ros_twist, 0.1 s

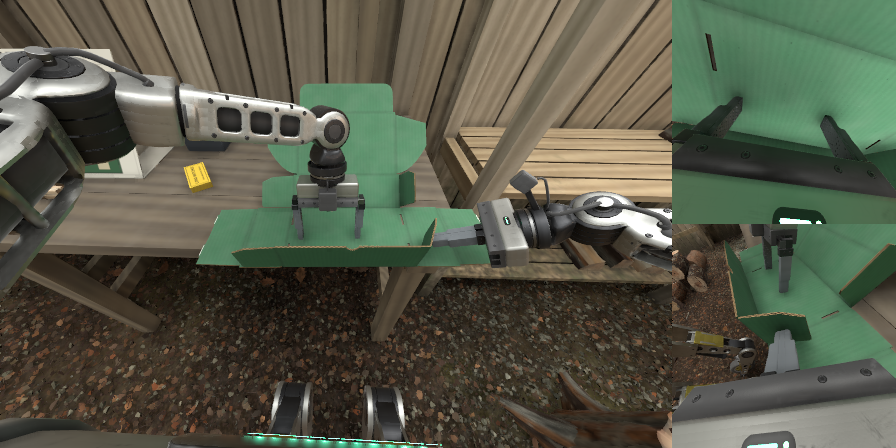R 385 -179 869, 17 85 -50, 98 -19 0, 0. L 421 32 837, -26 -2 -97, 6 -100 0, 110. Base. Head 3 48. Camera 117 3 1206, 66 3 -75, 4 -100 0

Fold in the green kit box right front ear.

right_twist: {linear: {x: 0.021, y: 0.136, z: -0.017}, angular: {x: 0.00, y: 0.00, z: 0.32}}
right_gripper: {position: 0.000}
left_twist: {linear: {x: 0.000, y: 0.000, z: 0.000}, angular: {x: 0.00, y: 0.00, z: 0.00}}
left_gripper: {position: 0.110}
cmd_vel: {linear: {x: 0.000, y: 0.000}, angular: {z: 0.00}}
head: {pan: 0.00, tilt: 0.00}
